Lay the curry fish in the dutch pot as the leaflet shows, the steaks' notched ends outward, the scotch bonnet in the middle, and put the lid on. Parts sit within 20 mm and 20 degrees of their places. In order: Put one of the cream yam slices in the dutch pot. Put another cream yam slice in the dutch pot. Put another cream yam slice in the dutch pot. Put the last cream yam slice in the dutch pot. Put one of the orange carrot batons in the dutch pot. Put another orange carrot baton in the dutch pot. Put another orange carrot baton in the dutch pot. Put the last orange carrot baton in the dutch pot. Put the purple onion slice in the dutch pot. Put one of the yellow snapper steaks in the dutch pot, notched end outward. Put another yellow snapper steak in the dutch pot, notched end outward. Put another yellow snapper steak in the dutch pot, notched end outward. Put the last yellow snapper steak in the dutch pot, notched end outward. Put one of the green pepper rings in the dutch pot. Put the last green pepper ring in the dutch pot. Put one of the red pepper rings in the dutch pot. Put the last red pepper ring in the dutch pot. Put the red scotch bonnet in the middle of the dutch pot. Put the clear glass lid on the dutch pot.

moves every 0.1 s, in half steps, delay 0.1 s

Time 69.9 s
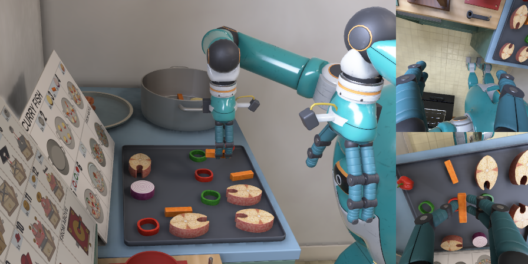C527 R526637504510600500508499400013t500485645i512515646m488515646e526595576 L561598405500600500472500596126t500575645i512426647m488426647e613566359

R495482620e582474595
R497482621501498498500
R498482619501496498500
R497482621
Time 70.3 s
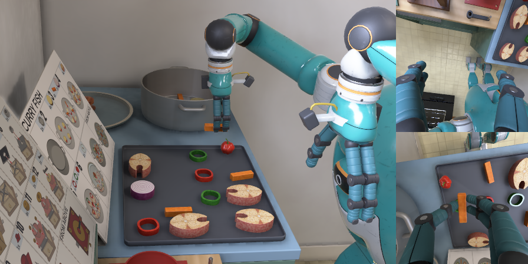C527 R525633530510600500509499400013t500485645i512515646m488515646e545590598 L561598405500600500472500596126t500575645i512426647m488426647e613566359

R498480619501498498500
R498480619
R498482619501498498500
R499486621e582480520
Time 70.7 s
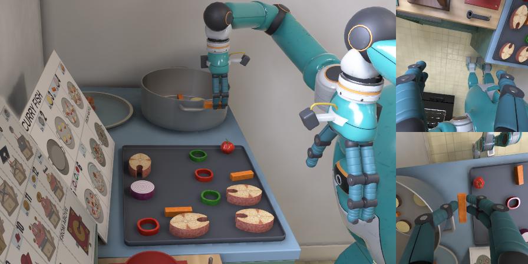C527 R524629556510599500511499401013t500485645i512515646m488515646e567583611 L561598405500600500472500596126t500575645i512426647m488426647e613566359

R499492621502496501500e573486515
R498502619502496501500e560488510
R497522616e549490506
R498542608
